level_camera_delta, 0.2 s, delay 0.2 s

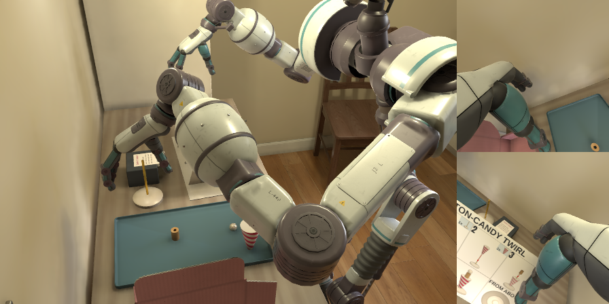R -131 654 1448, 0 100 0, -93 0 -36, 119, tips 21 -14 152, 30 130 154, 6 130 155. L -224 648 839, 0 100 0, 93 0 36, 119, tips 22 14 152, 30 -130 154, 6 -130 154. Base. Camera 1759, 0 57 82, 100 0 0

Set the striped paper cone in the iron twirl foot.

B492497498
